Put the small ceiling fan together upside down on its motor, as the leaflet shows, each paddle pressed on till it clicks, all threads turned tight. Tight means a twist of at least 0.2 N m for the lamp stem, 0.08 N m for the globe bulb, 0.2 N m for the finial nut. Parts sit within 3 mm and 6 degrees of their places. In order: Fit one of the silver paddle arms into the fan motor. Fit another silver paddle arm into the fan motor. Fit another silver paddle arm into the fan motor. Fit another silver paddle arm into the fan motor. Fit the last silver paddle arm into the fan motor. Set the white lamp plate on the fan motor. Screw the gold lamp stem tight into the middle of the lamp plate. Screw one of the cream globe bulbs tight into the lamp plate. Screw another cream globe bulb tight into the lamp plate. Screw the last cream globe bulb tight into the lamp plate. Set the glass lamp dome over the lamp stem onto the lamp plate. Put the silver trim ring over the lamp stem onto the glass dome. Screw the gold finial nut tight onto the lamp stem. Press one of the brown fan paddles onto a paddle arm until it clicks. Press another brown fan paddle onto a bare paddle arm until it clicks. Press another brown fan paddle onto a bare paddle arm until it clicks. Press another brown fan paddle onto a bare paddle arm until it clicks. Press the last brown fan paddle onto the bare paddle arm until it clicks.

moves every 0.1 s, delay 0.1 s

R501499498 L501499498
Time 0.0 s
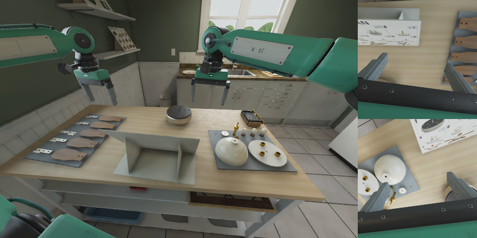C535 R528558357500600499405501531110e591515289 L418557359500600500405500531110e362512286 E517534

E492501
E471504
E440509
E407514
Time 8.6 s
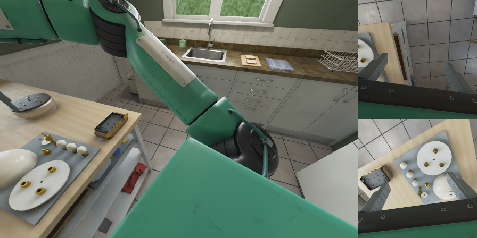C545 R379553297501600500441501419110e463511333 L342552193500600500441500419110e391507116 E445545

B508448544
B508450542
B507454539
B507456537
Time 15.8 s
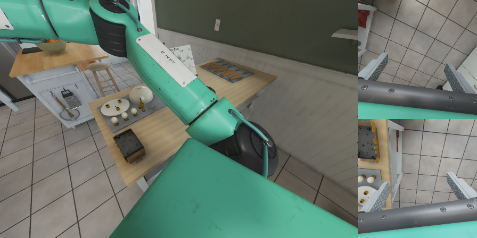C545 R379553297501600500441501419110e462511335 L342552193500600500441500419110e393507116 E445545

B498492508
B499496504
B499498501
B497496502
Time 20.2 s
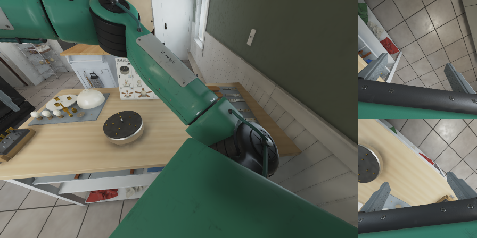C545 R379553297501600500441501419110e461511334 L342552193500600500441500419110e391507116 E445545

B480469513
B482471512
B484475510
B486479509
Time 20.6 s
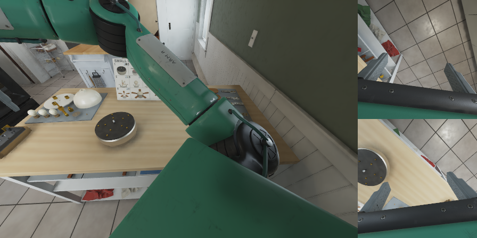C545 R379553297501600500441501419110e461511335 L342552193500600500441500419110e392507116 E445545

B489483507
B491486505
B493490504
B496494503
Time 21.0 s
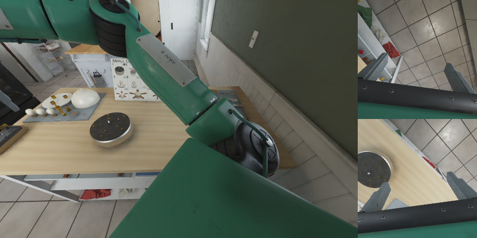C545 R379553297501600500441501419110e462511335 L342552193500600500441500419110e393507116 E445545

hold
hold
hold
B502497501
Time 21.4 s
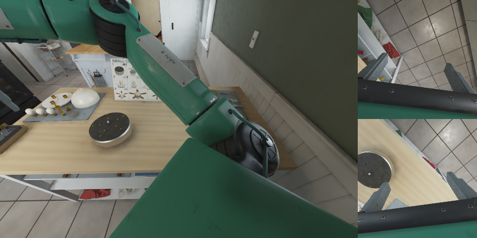C545 R379553297501600500441501419110e463511335 L342552193500600500441500419110e394507117 E445545

B508489505
B514481508
B515481508
B509489504
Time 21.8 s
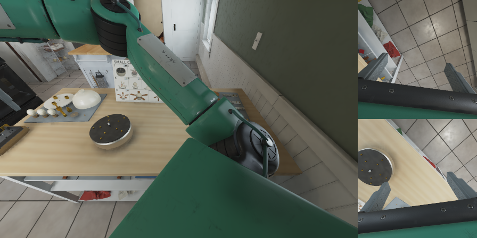C545 R379552297501600500441501419110e463511335 L342552194500600500441500419110e394507117 E445545

hold
hold
hold
hold
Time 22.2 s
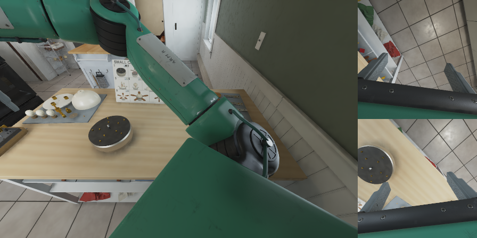C545 R379552296501600501441501419110e463510336 L342552193500600501441500419110e395507117 E445545

hold
hold
hold
hold
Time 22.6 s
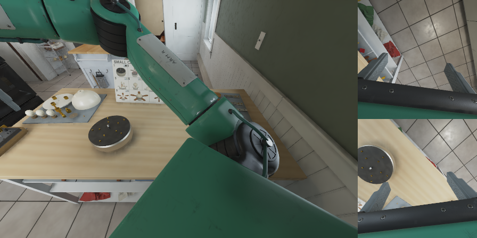C545 R379553297501600500441500419110e463511335 L342552193500600500441500419110e394507116 E445545

R513502506500504500460
R525507517500508500460
R534509526500511500460
R540510528500513500460
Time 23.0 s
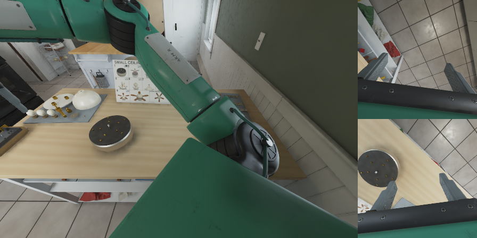C545 R386555302501600500435501424072e468511341 L342552193500600500441500419110e395507117 E445545

R545512530500514500474e540501533
R548513531500515500500e545502533
R550514533500516500500e548506532
R551515535500517500500e550508529
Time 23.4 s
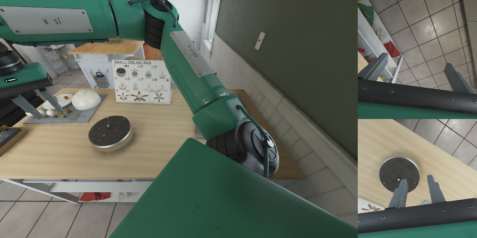C545 R405561314500600501420501441038e486511355 L342552193500600500441500419110e394507116 E445545

R550514535500517500500e550510526
R550514534499517499500e551512523
R550515534499516499500e552514519
R550514534500516500500e554516516
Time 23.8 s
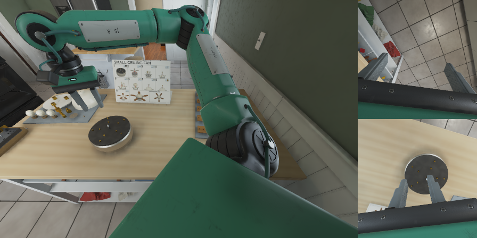C545 R430568331500600500406500466038e515517368 L342552193500600500441500419110e394507116 E445545

R550514534501517500500e555517513
R550514534500517499500e554520510
R550515534500517499500e555524507
R550515534500516500500e555525502
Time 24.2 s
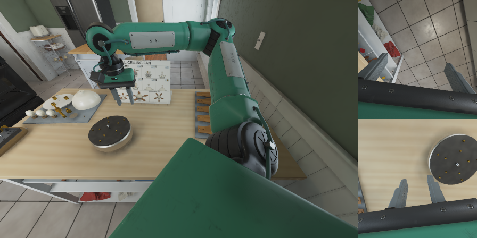C545 R452575345500600500400500492038e541526372 L342552193500600500441500419110e394507116 E445545

R550514534500516500500 L501499500
R551514534500517499500
R550514533501517499500
R549515534501516499500
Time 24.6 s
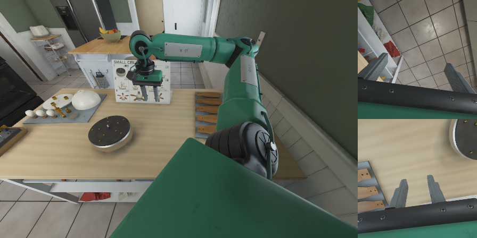C545 R473582360500600500401500517038e565540370 L342552193500600500441500419110e394507116 E445545

R549515534500516500500
R550514534500517500500
R550514533501517499500
R549514534501516499500
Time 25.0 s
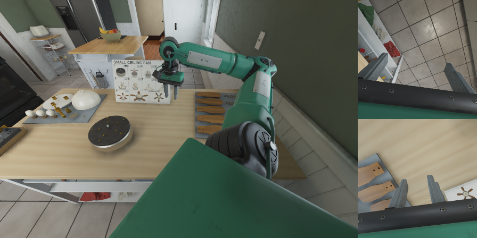C545 R495589374500600500409500541038e585555361 L342551193500600500441500419110e393507116 E445545

R550514534500516499500e531529477
R550514534500517500500e528528477
R550515535501517500500e523525478
R550515534501517499500
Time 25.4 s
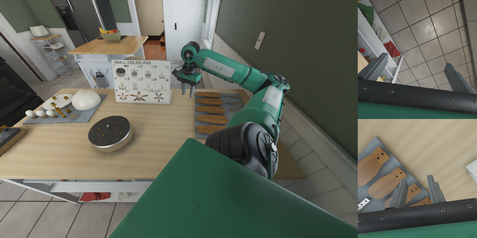C545 R517596389500600499422500563038e597568350 L341552193500600500441500419110e393507116 E445545

R549513534501516499500e519507481
R550513534501516499500e517498483
R549513534501516500500
R549513534501517500500
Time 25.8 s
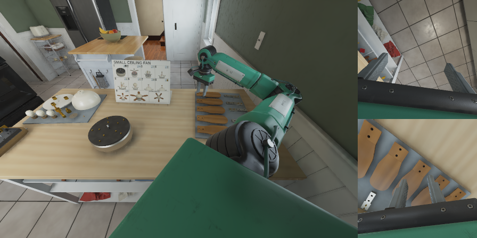C545 R536602401500600500438500578038e604570344 L341552193500600500441500419110e393507117 E445545

R550514535501517500500e506502493
R549514534500516500500e503503496
R548514534501516499500e501502498
R548513534501516499500e498500502
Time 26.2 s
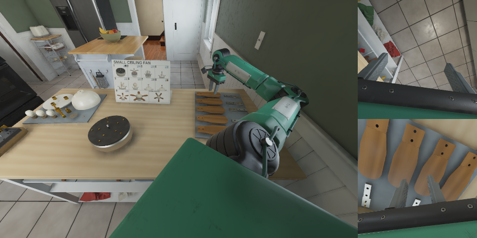C545 R560609418500600499462501593038e607572339 L341551193500600500441500419110e393507117 E445545

R549513534501517500500e496497506
R549513535501517500500e493494510
R549513535501516499500e490491513
R548513534501516499500e486491517
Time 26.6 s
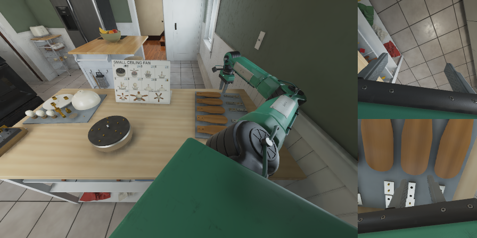C545 R579615431499600499484501599038e606571341 L341551193500600500441500419110e393507117 E445545

R543511530501514499500e484490518
R537509527501513499500e481488519
R530507522501511499500
R524504518502508499500
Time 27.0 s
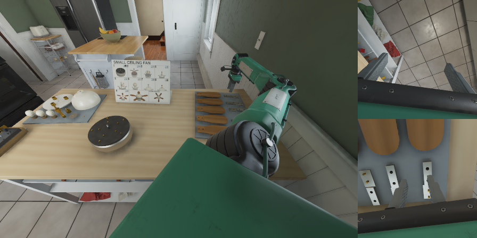C545 R598621442499600499506501600038e599566349 L341551193500600500441500419110e393507116 E445545

R514501511502504499500
hold
R500497500501500500500
hold
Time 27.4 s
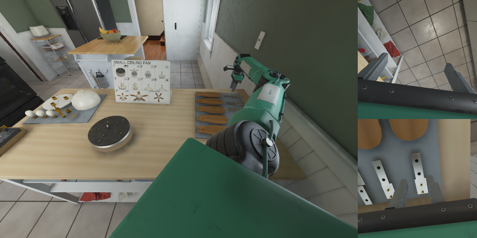C545 R603623446500600500511500599038e594563354 L341552193500600500441500419110e393507116 E445545

hold
hold
R500497499
hold
R500497498
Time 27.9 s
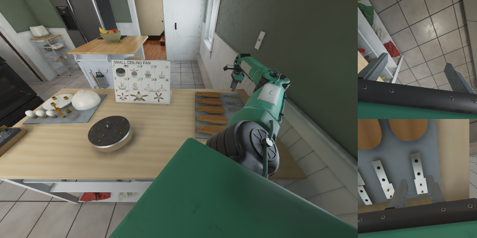C545 R603622446500600500511500599038e594563354 L341552193500600500441500419110e393507116 E445545

hold
hold
hold
R500510499
R500521500
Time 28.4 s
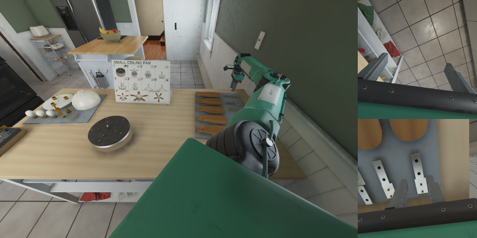C545 R603622446500600500511500599038e594563353 L341552193500600500441500419110e393507116 E445545

R499526501500500499500
R499527501
R500524500
R500518499
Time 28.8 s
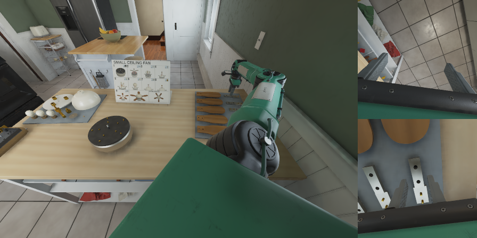C545 R603633447501600500511500599038e591562356 L341552193500600500441500419110e393507116 E445545

R500509499
hold
hold
hold
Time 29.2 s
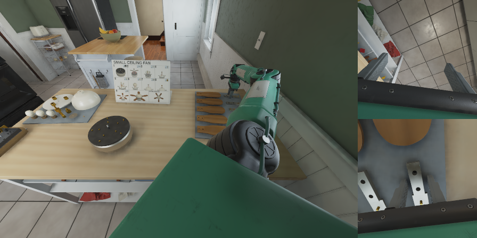C545 R603639447501600500511500599038e589561358 L341552193500600500441500419110e393507116 E445545

R500498498500500500462
hold
hold
hold
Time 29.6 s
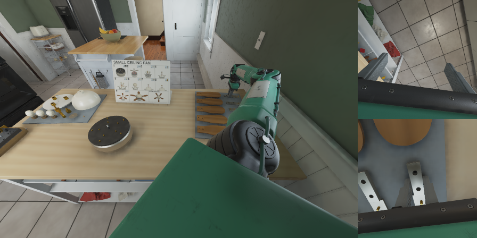C545 R603639447501600500511500599021e589561358 L341552193500600500441500419110e393507116 E445545

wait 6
R501499498
hold
hold
R501487498e505499497
R499475497e510498493
R489468491e518500486 Le500498501
R478467484500501500500e524504481
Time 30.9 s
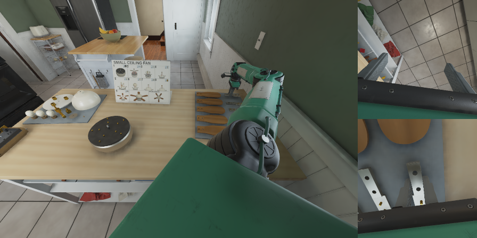C545 R603634446501600500511500599021e592561356 L341552193500600500441500419110e393507116 E445545

R465475476500502500500e525507478
R453486471500503501500e522507478
R448492468500503501500e517506482
R447493467499503501500e512505486
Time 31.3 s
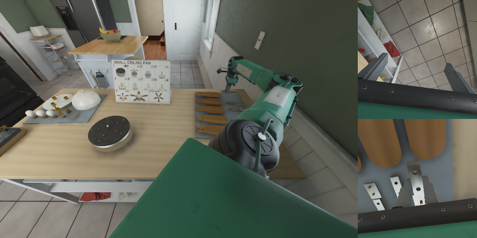C545 R588624438501600501514499599021e602563346 L341551193500600500441500419110e393506117 E445545

R447493467499503501500e507504492
R448493466499503501500
R447493466499503501500
R446493466499503501500
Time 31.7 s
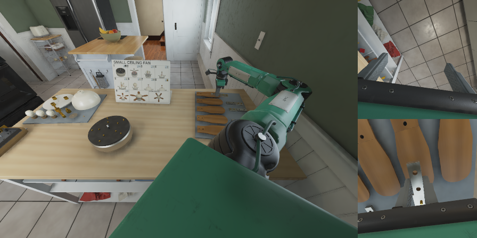C545 R565621425501600501519499598021e607565341 L341551193500600500441500419110e393506117 E445545

R447493466499503501500e495499506
R447493466499503501500e493500508
R447493466e489499512
R447494466499502500500e485496516
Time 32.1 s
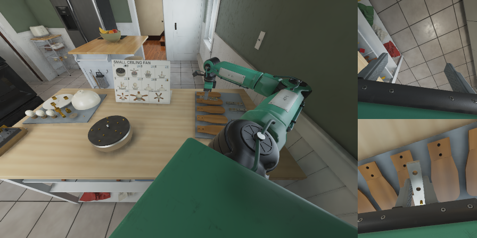C545 R539617409501600501524499597021e604564344 L341551193500600500441500419110e393506117 E445545

R447494466499503500500e483494518
R448493467499503501500e481493519
R448493466499503501500e478492521
R449493466499503501500
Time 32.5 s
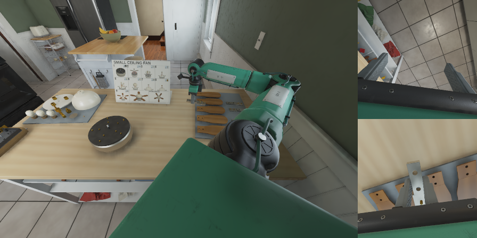C545 R519615397501600501527499596021e599562350 L341552193500600500441500419110e393507117 E445545

R448493467500503500500
R448493467500503500500
R448493467499503501500
R449492467499503501500
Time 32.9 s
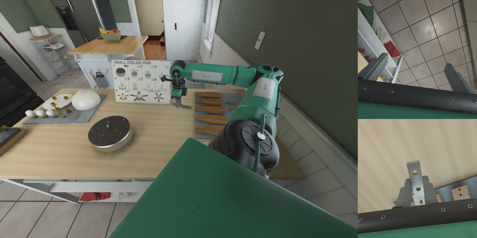C545 R496612384501600501532499595021e586557360 L341552193500600500441500419110e394506117 E445545

R449492467500503500500e452484523
R449493467500503500500
R448492467500503501500
R449493467
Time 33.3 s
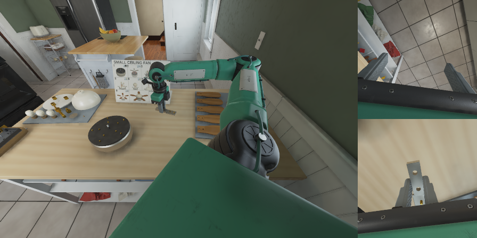C545 R474609370501600500536499593021e566551370 L342552193500600500441500419110e394506116 E445545

R450493468500502501500
R450495468499503501500e439487507
R449498468500503501500
R450500468500503501500
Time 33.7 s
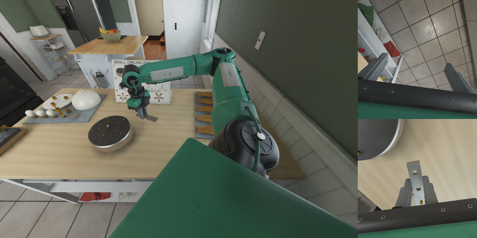C545 R448607355500600500540500591021e534544377 L342551193500600500441500419110e394506116 E445545

R454503470500503501500
R459505474500503501500
R468505480
R478503486500501500500e470498494
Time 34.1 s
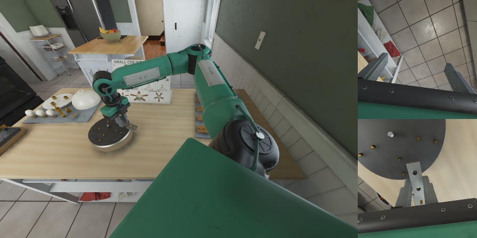C545 R430608344500600500544500590021e517543376 L342551193500600500441500419110e394506116 E445545

R489500492e483496496
hold
hold
hold
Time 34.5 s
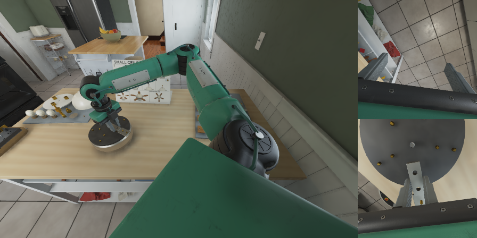C545 R423610340500600500545500589021e509543374 L342552193500600500441500419110e394507116 E445545

hold
hold
R502500501
R502500502
R502500502
